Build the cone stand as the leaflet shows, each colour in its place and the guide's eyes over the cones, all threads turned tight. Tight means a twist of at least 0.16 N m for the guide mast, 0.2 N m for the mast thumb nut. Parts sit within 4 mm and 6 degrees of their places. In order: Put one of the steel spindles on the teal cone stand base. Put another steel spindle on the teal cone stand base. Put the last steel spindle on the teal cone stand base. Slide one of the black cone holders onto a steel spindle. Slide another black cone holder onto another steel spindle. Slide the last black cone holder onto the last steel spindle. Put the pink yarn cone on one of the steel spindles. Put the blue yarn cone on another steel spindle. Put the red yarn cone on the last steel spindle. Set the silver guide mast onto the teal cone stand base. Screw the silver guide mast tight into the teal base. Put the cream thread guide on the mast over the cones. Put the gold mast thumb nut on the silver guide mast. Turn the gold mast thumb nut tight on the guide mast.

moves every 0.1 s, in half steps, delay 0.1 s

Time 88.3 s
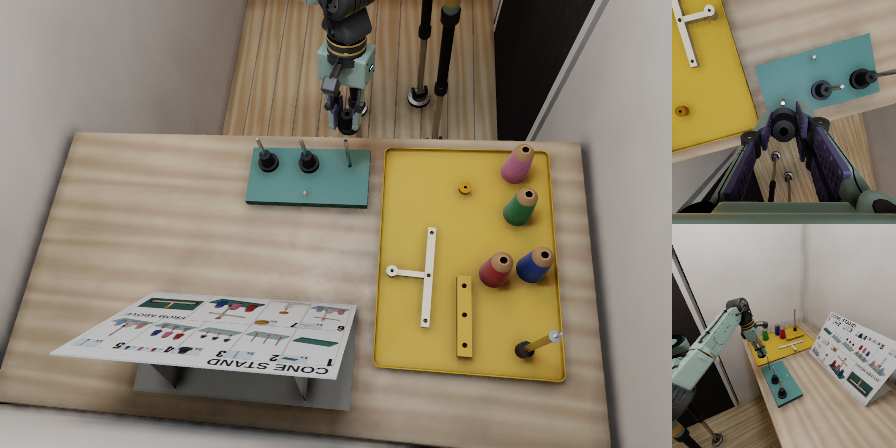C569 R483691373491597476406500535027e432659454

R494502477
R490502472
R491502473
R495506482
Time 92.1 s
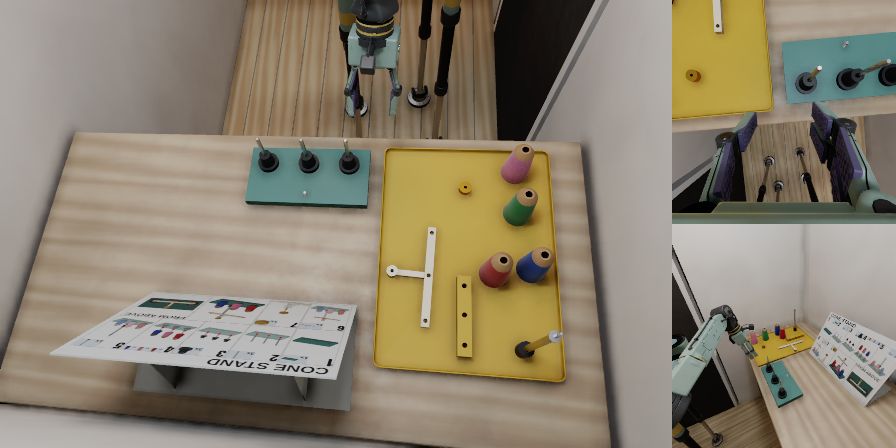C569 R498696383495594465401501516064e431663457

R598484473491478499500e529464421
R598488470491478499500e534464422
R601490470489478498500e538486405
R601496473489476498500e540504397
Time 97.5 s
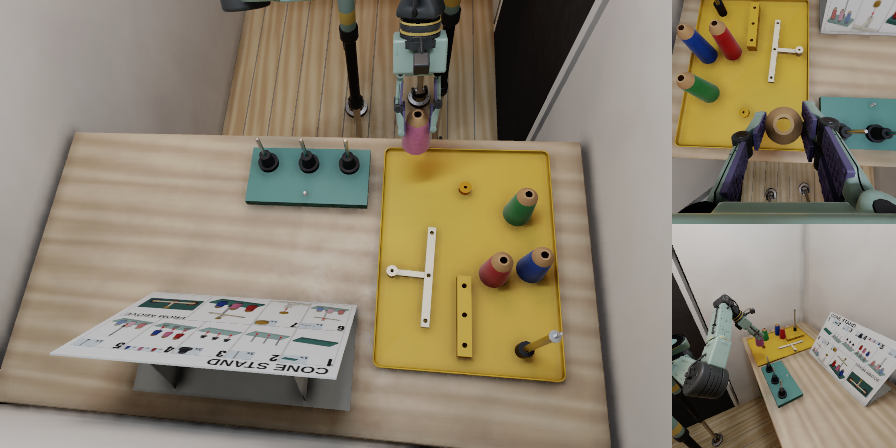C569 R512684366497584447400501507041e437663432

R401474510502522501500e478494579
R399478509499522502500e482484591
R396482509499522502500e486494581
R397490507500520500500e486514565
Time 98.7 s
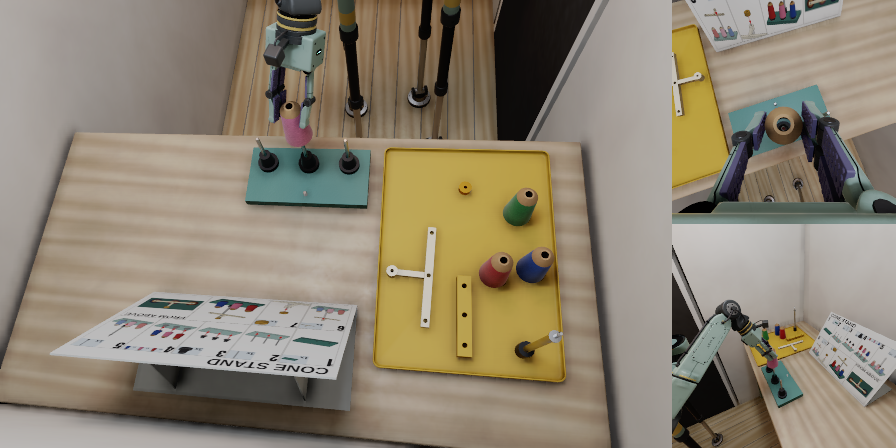C569 R459680370479585451408500540041e428671467

hold
R500502500
R500514500
R501530498
R501554498e495528516
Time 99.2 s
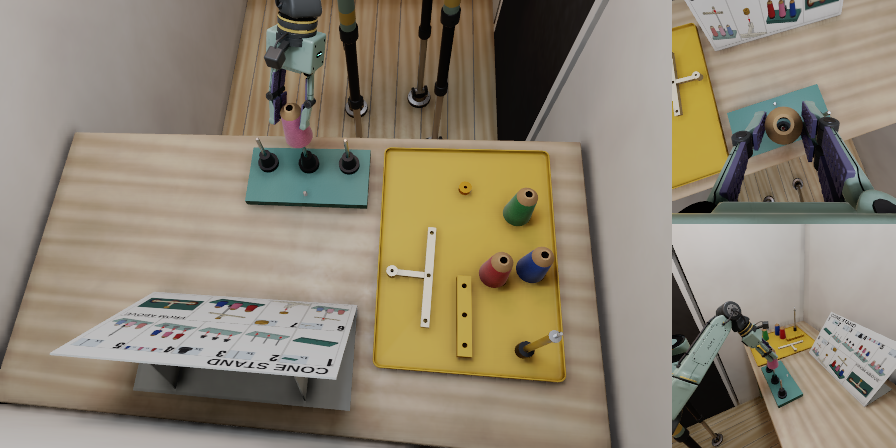C569 R459683370479585451408500540041e428674467

R498570499
R500570500
R500560500
R500548500
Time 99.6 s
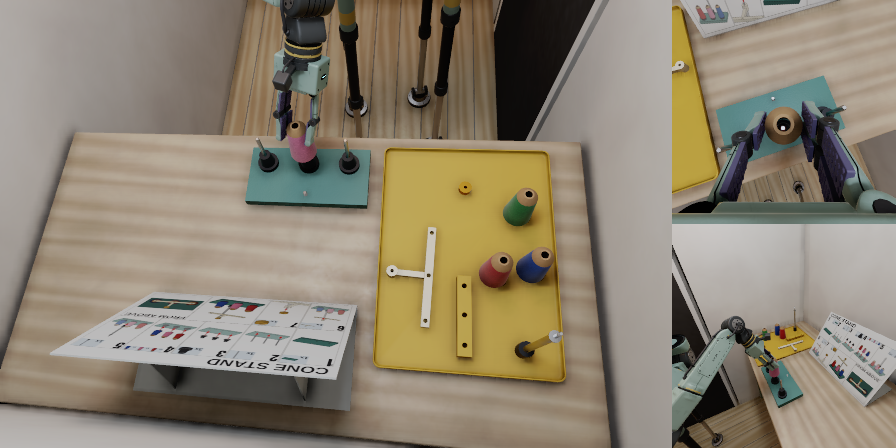C569 R459698370479585451408500540041e427682470

R500540500
R502534501e500514512
R500528500
R499514502
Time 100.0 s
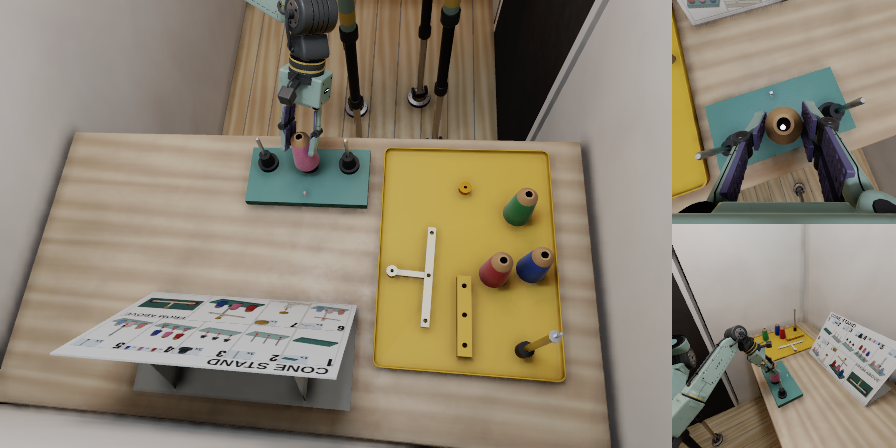C569 R459706370479585451408500540041e427686471

R500504500
hold
hold
R500500500500500500523
hold
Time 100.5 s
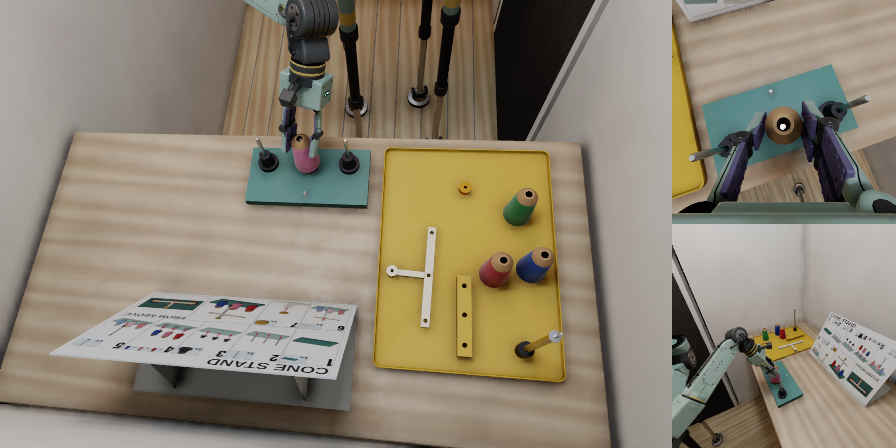C569 R459707370479585452408500540041e427687472

hold
hold
hold
hold
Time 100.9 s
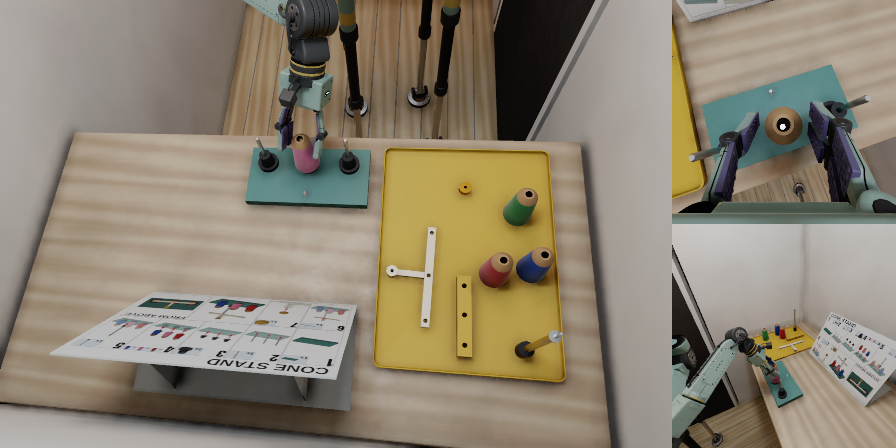C569 R459707370479585452408500540063e427687472

hold
hold
R503484509
R510468518
R517450521500498500500
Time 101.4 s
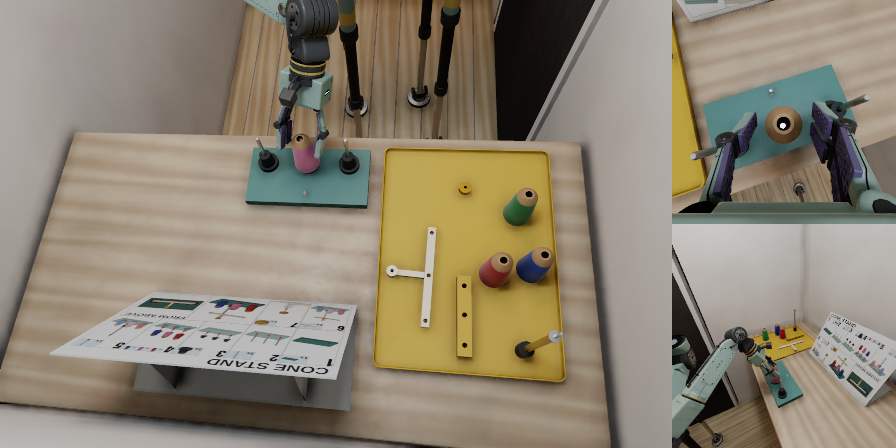C569 R459705371479585451408500540064e427686472

R526440515
R540452497497498501500
R555472478497496501492e503458454
R574486462497492501500
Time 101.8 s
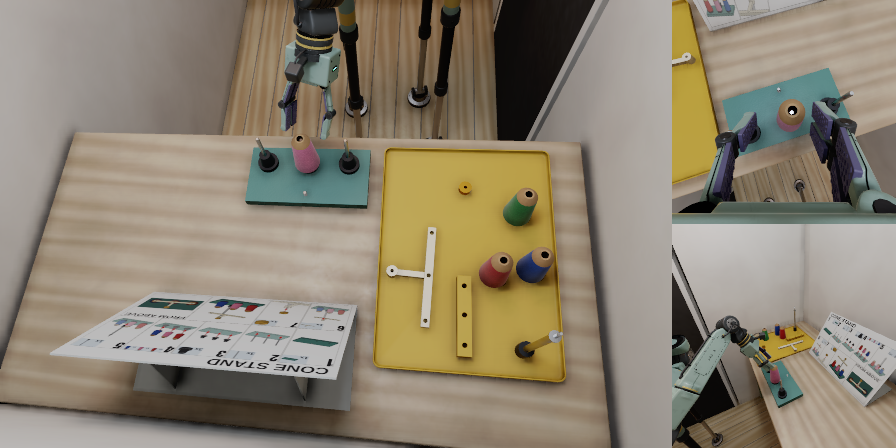C569 R465694373479584450408500539064e427679469

R587492454497488501500
R594496451497486501500
R595498452494486501500e519468415
R597500453494486501500e523468417
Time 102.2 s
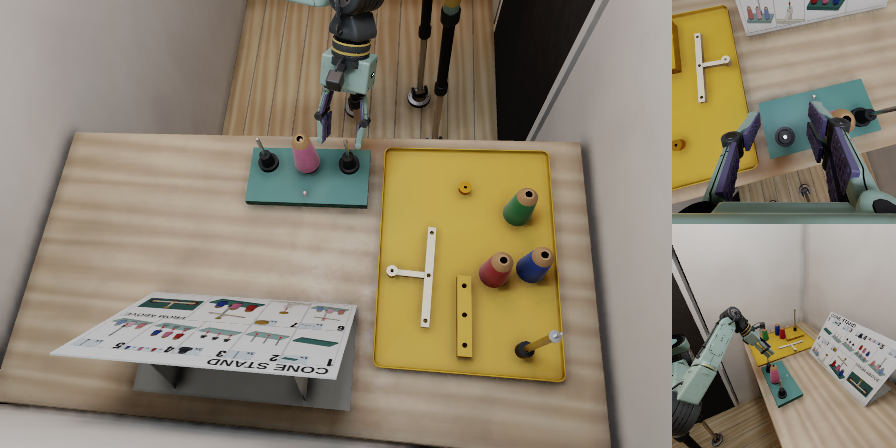C569 R486692363483583447405500530056e431669447

R594500454494488501500e530472413
R593500453496490500500e538472412
R595502452496488500500e544474414
R594502454494486501500e545480420
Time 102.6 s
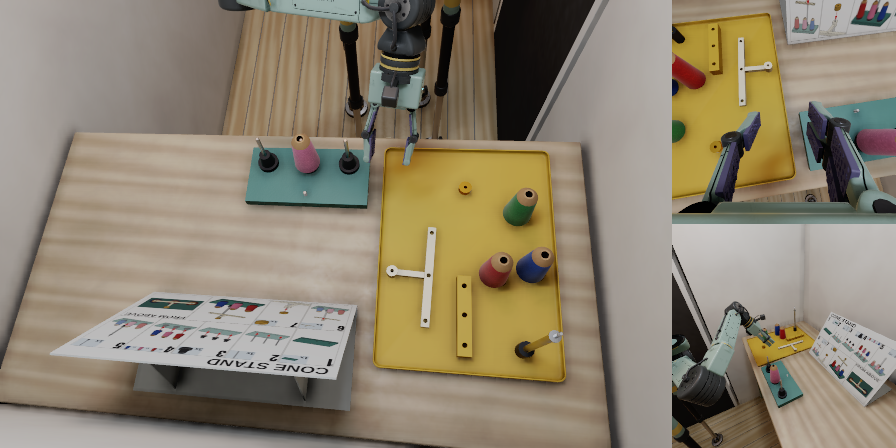C569 R504692354487581443403500523056e437664432

R595502452494486501500e548482422
R595506452494486501500e553484425
R595508452493486500500e556490429
R593508453494486498500e560494434
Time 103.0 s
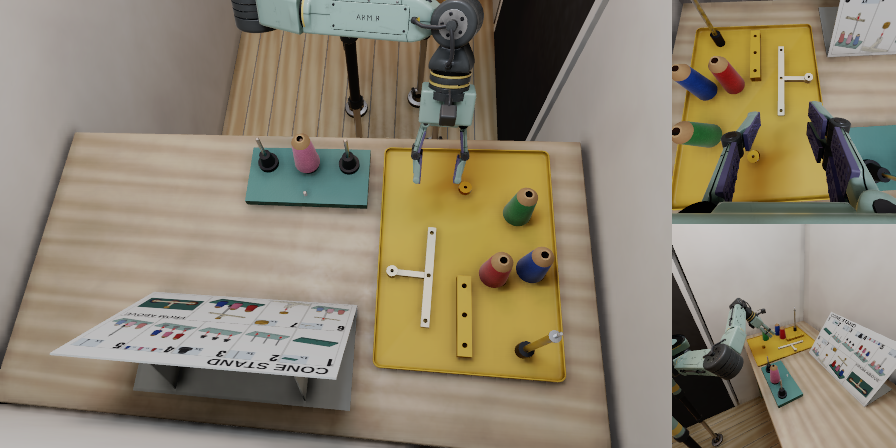C569 R525693343492579440401499513056e448659415

R594510454496488500500
R594512454496490500500
R593514453496492500500
R590516453496492500500
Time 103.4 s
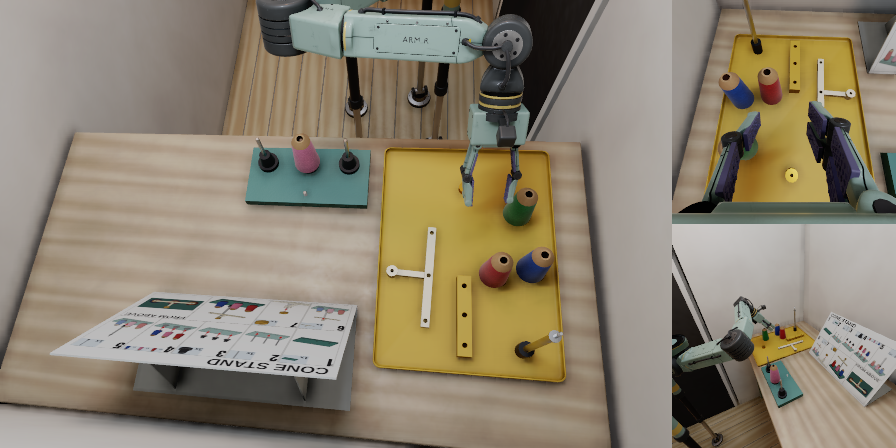C569 R549695332497577436400500504056e467658396

R585518457496490500500e564506456
R565516466497492498500
R543510478498494499500
R519506489
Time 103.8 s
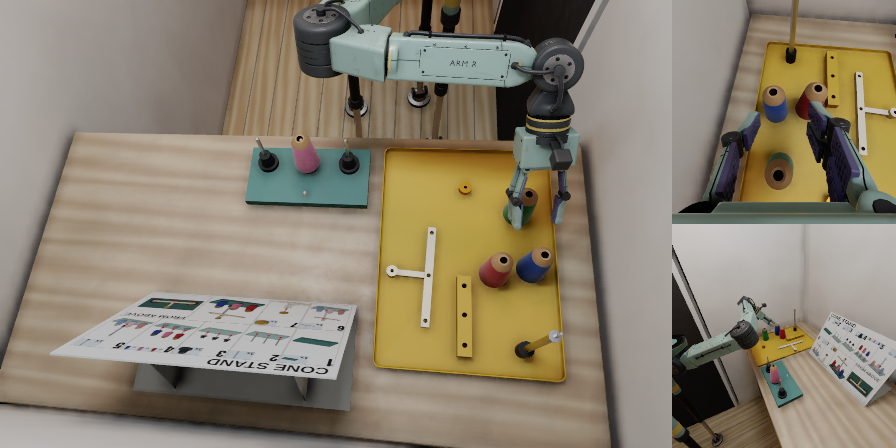C569 R564699324501576435400500499056e477659390

R505502496498498499500
hold
hold
R498508492
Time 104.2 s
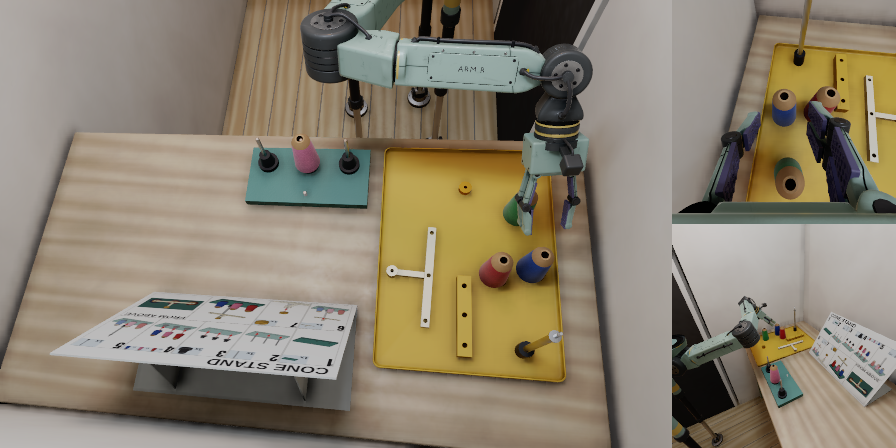C569 R567699323502575434400500497056e479660388

R499520480
R499536468
R502548461
R501544462
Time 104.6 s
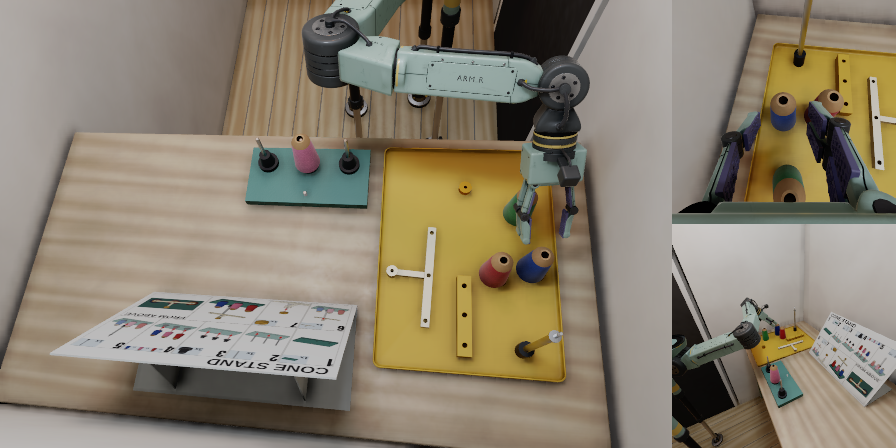C569 R566704319502575434400500497056e479663387

R501536469
R501528477
R502520482e505504496
R499512490e503498499
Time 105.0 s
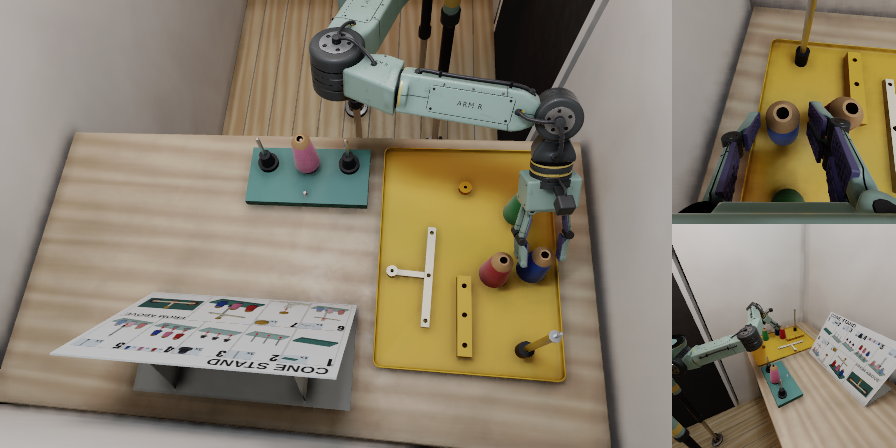C569 R567712312502575434400500497056e481668385

hold
hold
R502498501500500500469
hold
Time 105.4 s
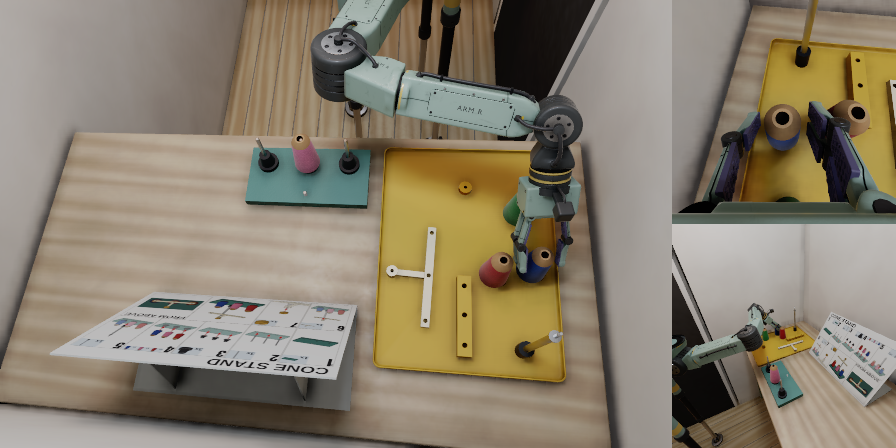C569 R567714310502575434400500497056e482668385

hold
hold
hold
hold
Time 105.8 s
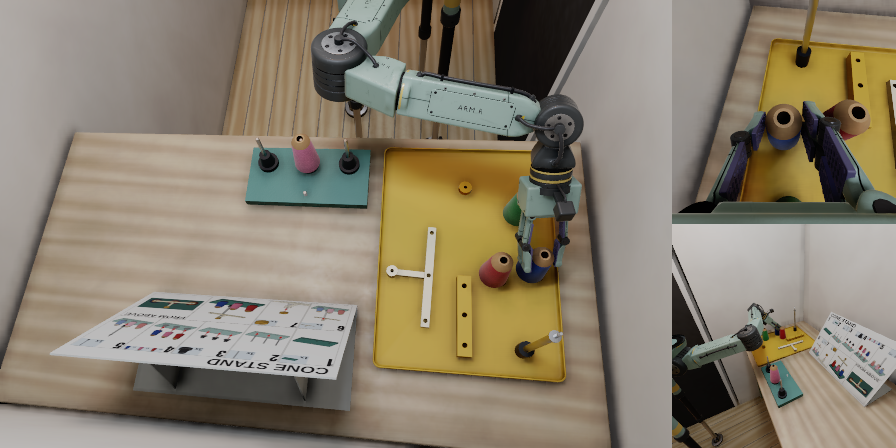C569 R567713310502575434400500497043e482668385

hold
hold
hold
hold
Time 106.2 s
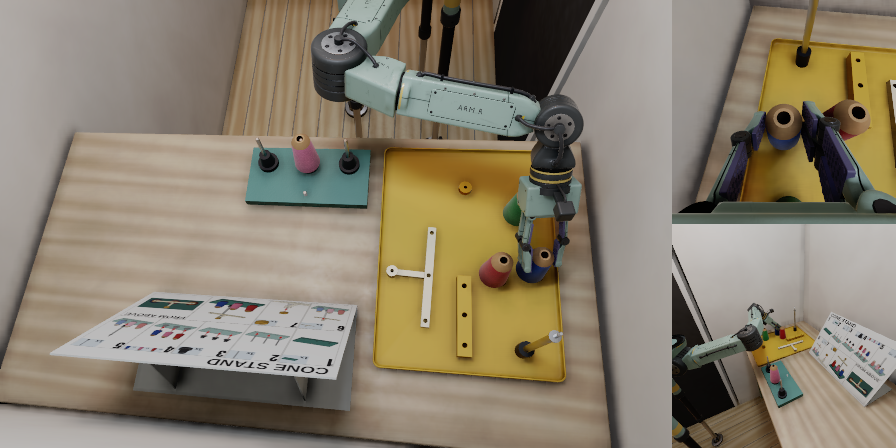C569 R567713310502575434400500497042e482668385

R500482500
R499462502
R496438502500504500500
R491424503500508500500
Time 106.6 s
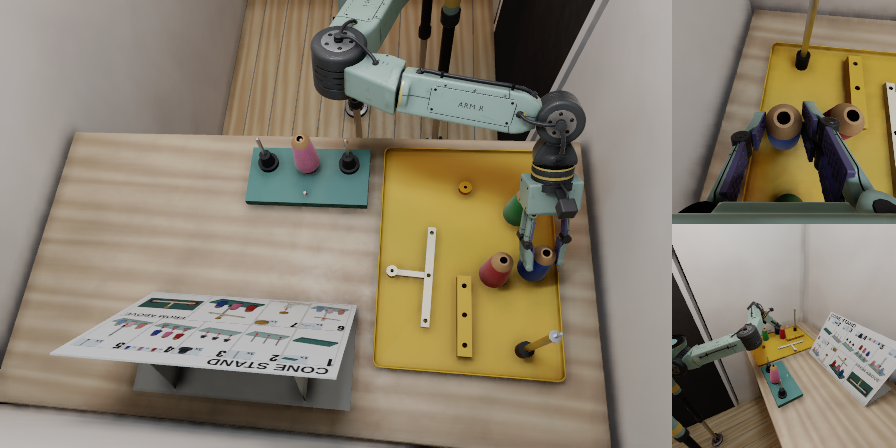C569 R567710310502575434400500497042e482666385

R484408506500512500500
R476400511499516502500e508462510
R465400518500516500500e501472510
R451408523500516500500e489470517
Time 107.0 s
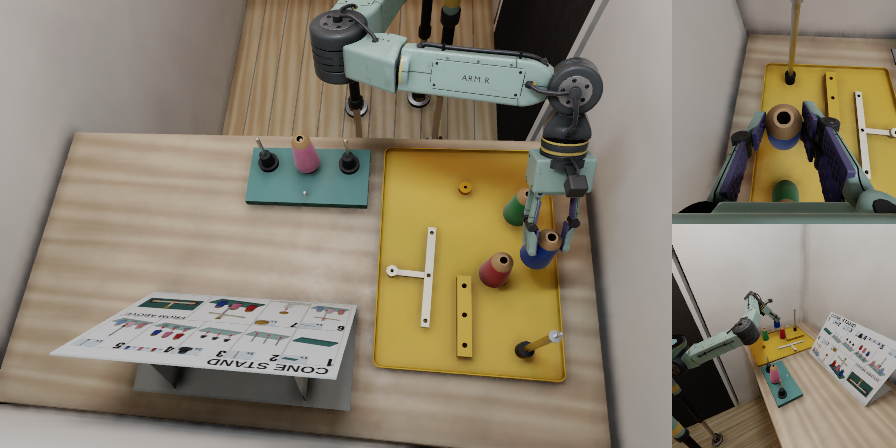C569 R563691312496575434400500506042e483658387

R434422529500518500500
R422438535500520500500
R413456542499522502500
R404472545501524503500
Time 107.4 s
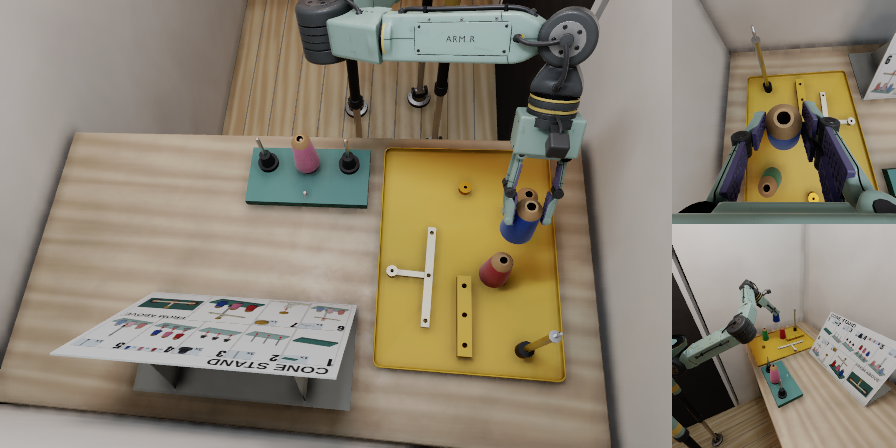C569 R550673318489575435402501518042e477652392

R401490546502522501500e438490548
R400502547502520501500e433498552
R400506547502518501500e432506554
R401508546502516501500e434500565
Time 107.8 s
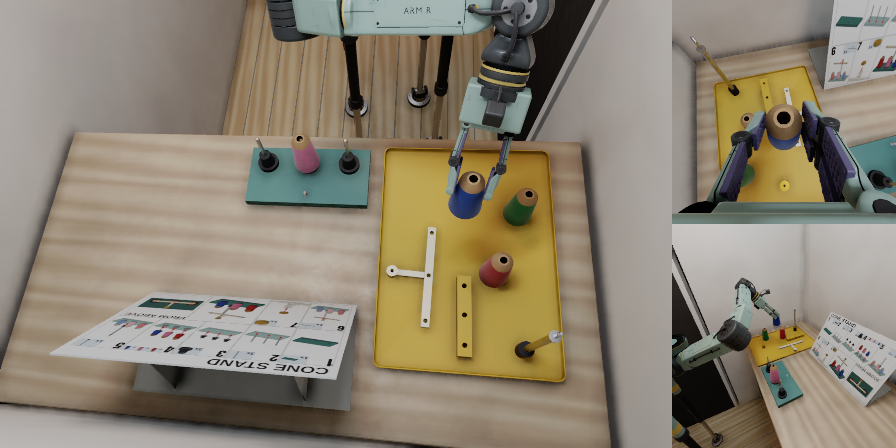C569 R529670329478575438406500534042e464650403

R399510546502516501500e433500574
R400508547500516500500e441508569
R399508549501518498500e444516568
R399510549503518499500e448520569
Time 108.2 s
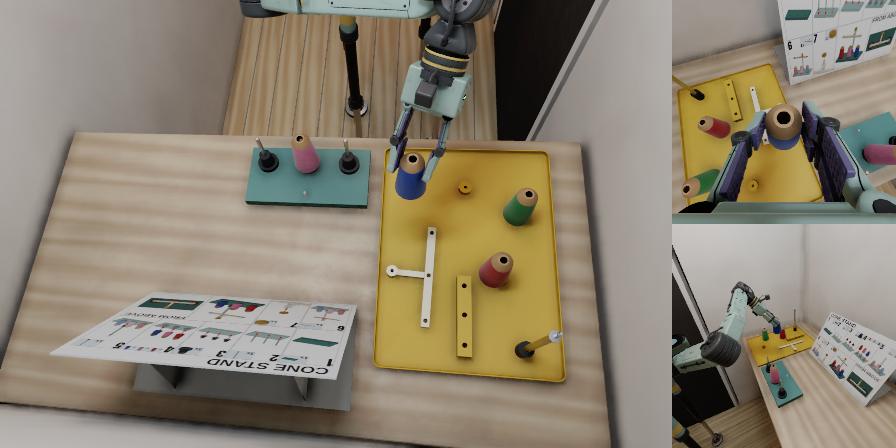C569 R505671340470575441411501545042e447653421

R400510547502518501500e453520569
R400510547502520501500e458514575
R403508547500520500500e466506583
R402510548500520500500e468512582
